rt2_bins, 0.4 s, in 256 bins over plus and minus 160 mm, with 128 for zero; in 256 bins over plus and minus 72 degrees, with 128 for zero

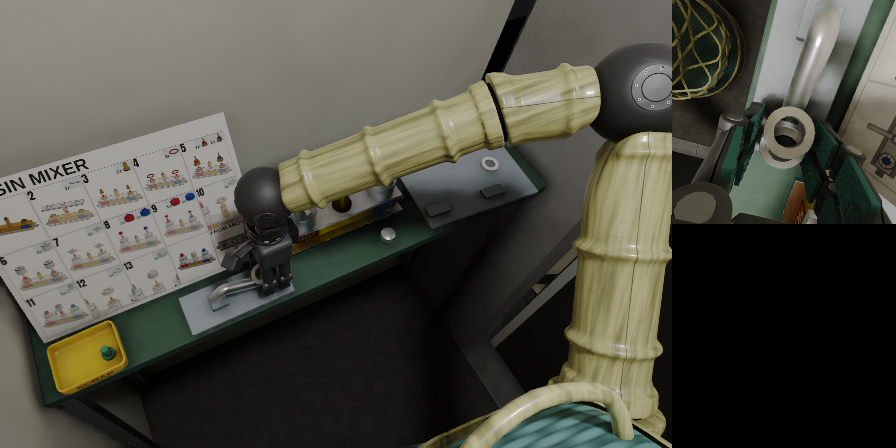R 545 90 42, 0 0 -100, 98 20 0, 47. Base. Camera 147 155 832, 50 -22 -84, -29 -95 8

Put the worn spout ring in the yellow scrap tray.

0 128 128 139 128 128 128 148 128 128 128
